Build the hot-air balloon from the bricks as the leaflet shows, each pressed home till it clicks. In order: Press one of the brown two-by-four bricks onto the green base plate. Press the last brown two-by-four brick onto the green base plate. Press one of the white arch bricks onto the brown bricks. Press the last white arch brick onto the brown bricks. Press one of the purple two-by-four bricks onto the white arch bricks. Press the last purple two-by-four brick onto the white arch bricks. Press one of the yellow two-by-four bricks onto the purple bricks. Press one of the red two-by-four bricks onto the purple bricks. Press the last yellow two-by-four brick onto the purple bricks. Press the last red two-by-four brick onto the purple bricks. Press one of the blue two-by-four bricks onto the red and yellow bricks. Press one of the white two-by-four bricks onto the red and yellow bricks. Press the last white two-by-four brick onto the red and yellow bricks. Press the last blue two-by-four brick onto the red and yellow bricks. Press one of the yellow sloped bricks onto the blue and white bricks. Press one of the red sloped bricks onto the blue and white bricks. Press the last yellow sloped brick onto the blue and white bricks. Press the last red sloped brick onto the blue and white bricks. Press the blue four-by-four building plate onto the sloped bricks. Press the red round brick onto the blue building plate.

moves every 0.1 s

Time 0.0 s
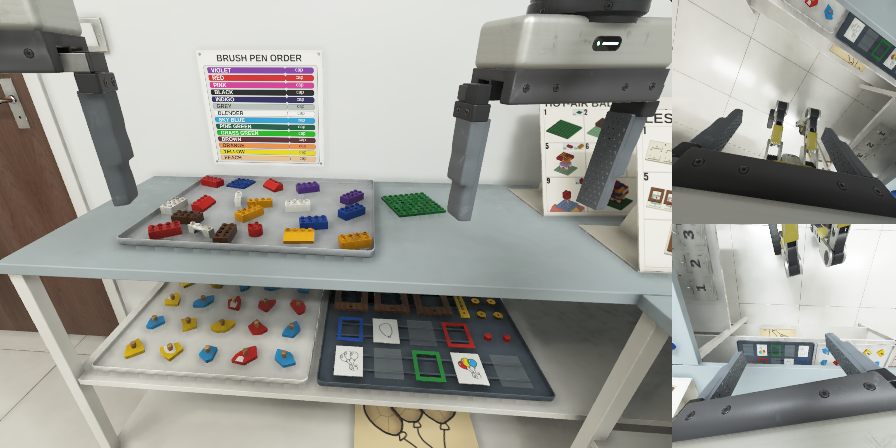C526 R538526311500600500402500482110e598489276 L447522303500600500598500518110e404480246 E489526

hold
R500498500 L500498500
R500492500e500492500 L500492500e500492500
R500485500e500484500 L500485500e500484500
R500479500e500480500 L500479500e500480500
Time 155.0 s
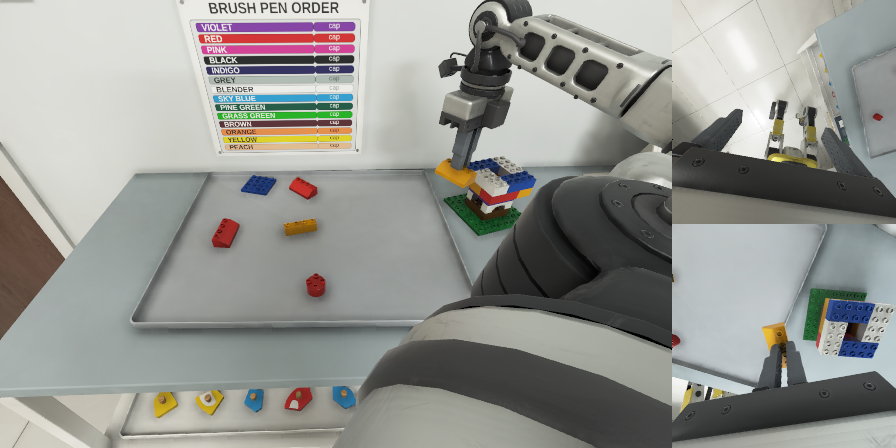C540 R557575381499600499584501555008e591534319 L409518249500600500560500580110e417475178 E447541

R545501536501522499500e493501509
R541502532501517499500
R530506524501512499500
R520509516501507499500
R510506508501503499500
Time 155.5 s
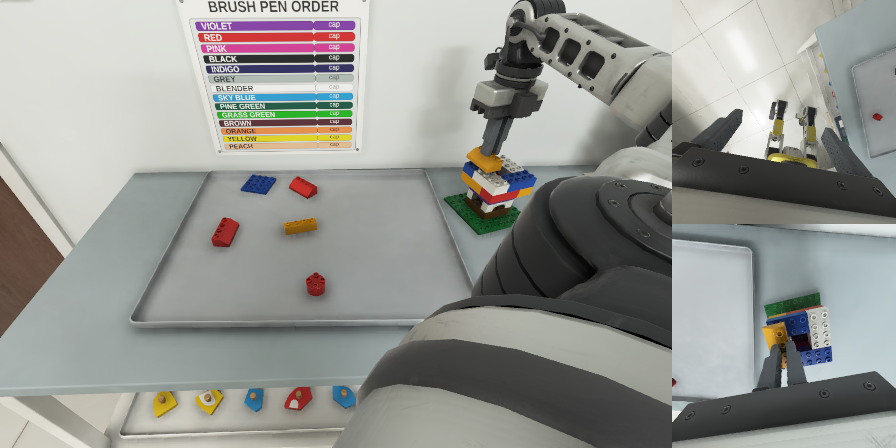C540 R574577394500600500595500532008e588533323 L409517249500600500560500580110e417475178 E447541

hold
hold
hold
R499503500500500500508
R498505500
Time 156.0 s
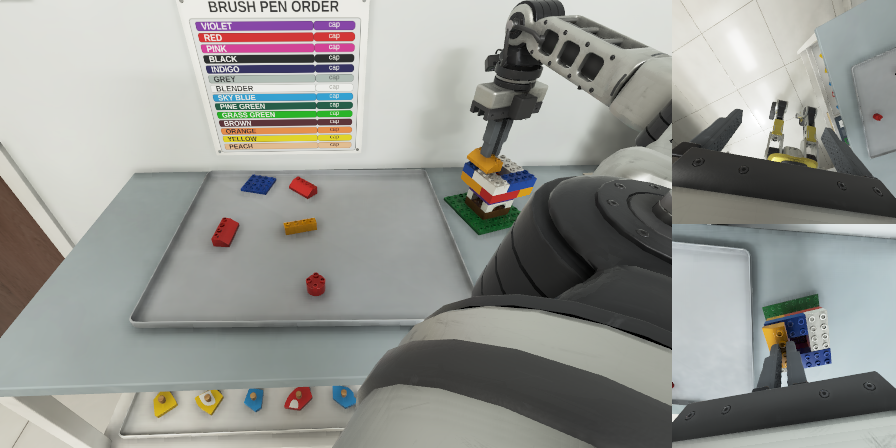C540 R574578394500600500595500532009e588533324 L409517249500600500560500580110e417474178 E447541

hold
R500501501500500500508
hold
R500500500
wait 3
R500501500
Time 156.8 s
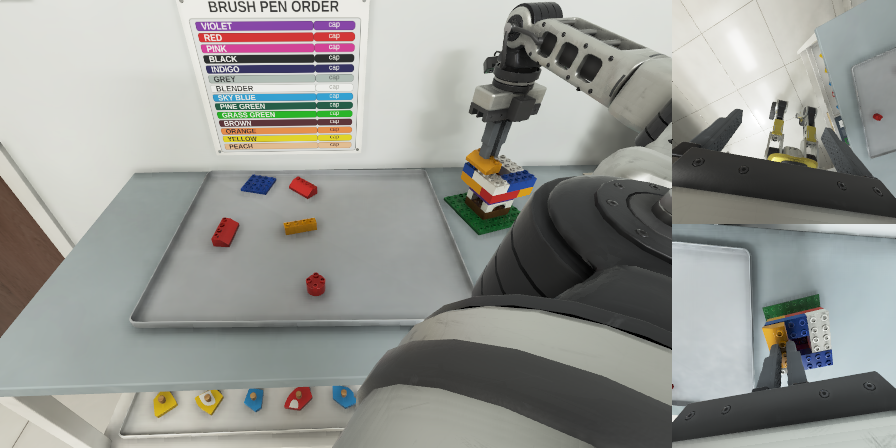C540 R573578394500600500595500532009e587533324 L409517249500600500560500580110e417474178 E447541

R500502499
R501503499
R501503500
R500505500
R500507500500500499500
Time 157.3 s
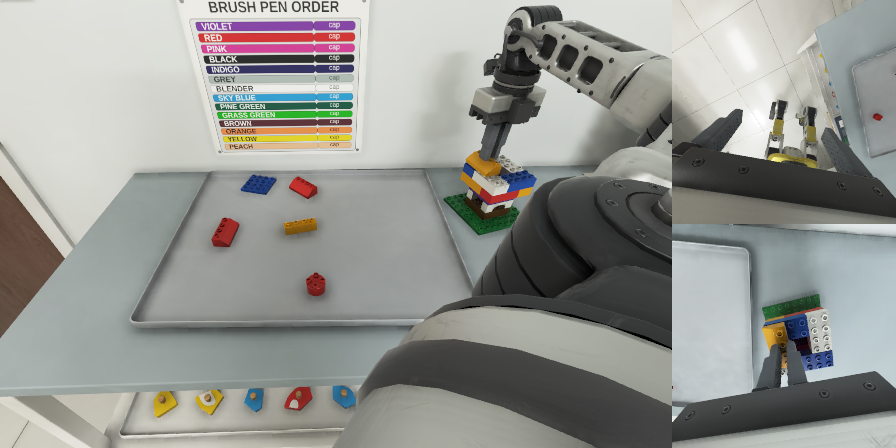C540 R574579394500600501595500532009e588533324 L409517249500600500560500580110e417475178 E447541

R500511500500500498508
R500514500500500498500
R500517500
R500518500
R500519500
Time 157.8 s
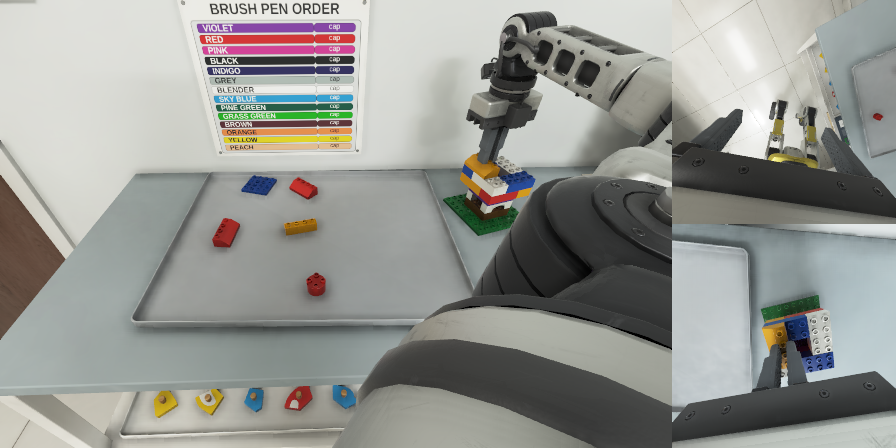C540 R574581395502600502595497532009e588533324 L409518249500600500560500580110e417475179 E447541

R501517500
R501509500
R501500500498500501500
R501498500
hold
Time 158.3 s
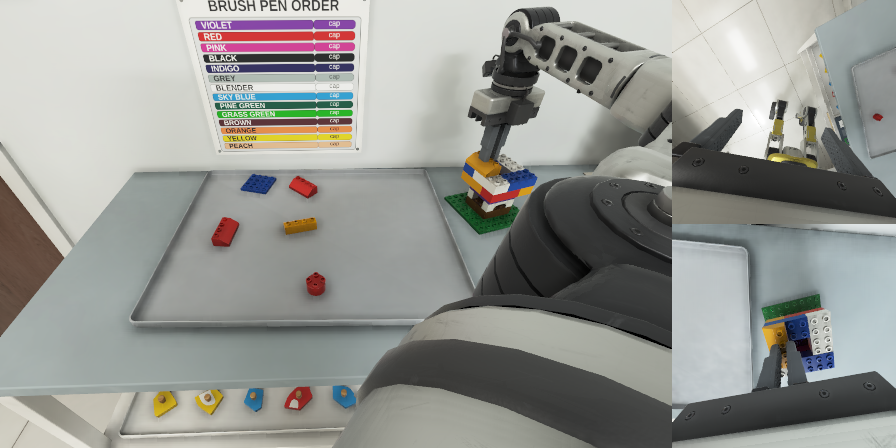C540 R574580394501600500595499532009e588532323 L409517249500600500560500580110e417474178 E447541

hold
hold
R500499500500500500510
hold
hold
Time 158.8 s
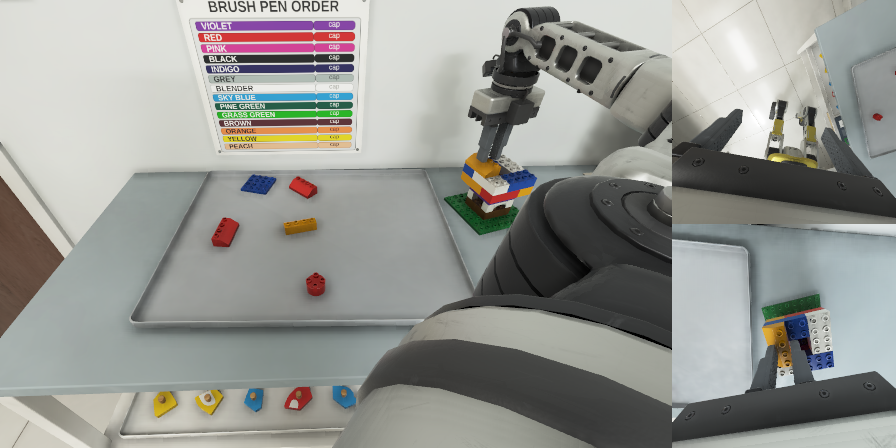C540 R574580394501600501595499532019e588532323 L409517249500600500560500580110e417474178 E447541

hold
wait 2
R495491499500501500500
R486483498
R468485495500502500500e494502506
R450492492500503500500
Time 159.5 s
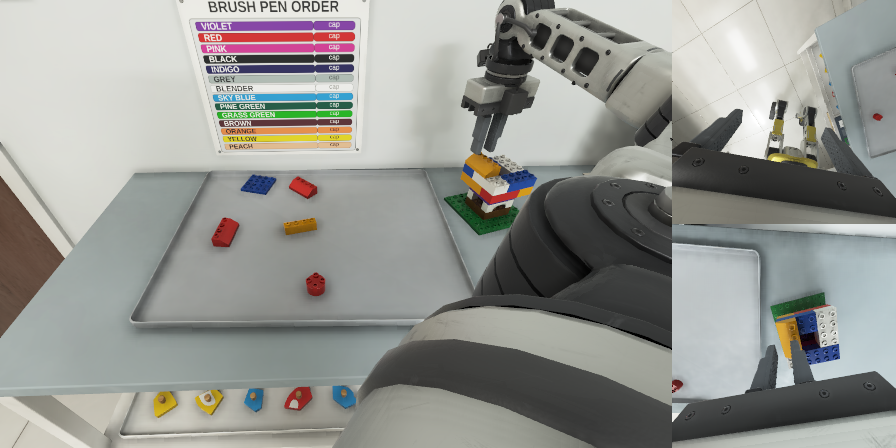C540 R566575393501600501595499530019e587532325 L409517249500600500560500580110e417474178 E447541

R439498490500504500500
R436502488500505500500
R436506488499506500500
R437510489499506501500
R437514490500507501500
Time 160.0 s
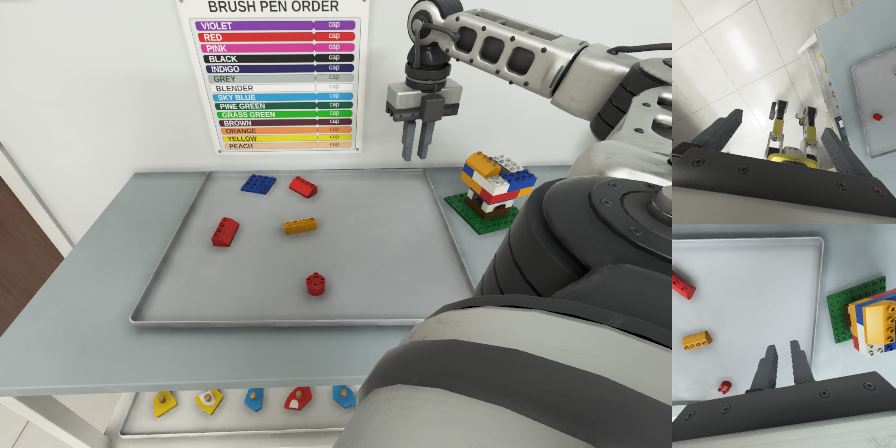C540 R532576387501600500598499521019e578531333 L409517249500600500560500580110e417474178 E447541

R438517489500507501500
R438519489500507501500
R439520490500507501500
R439520490500507500500e460501521
R439520490500507500500e456501519
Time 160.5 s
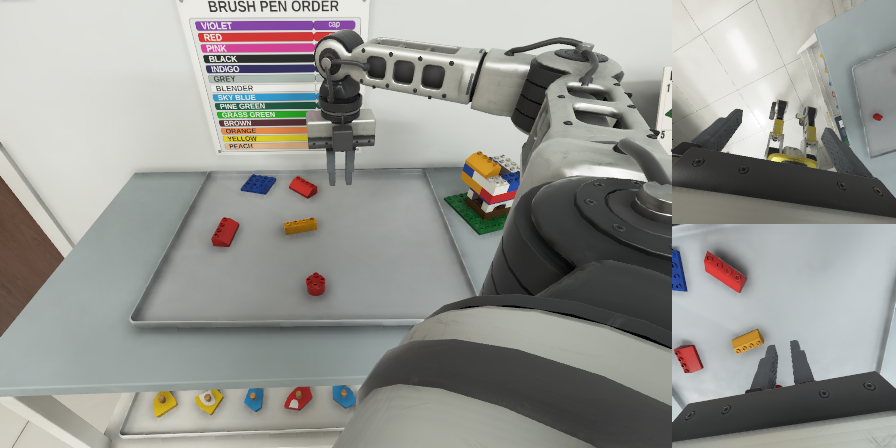C540 R498587381501600500600499508019e559532344 L409517249500600500560500580110e417474178 E447541

R439520489500506501500e453502516
R439518489500506501500e451504512
R438515490500506501500e446503509
R437513489500505501500e445504504
R439509489501504501500e443506500
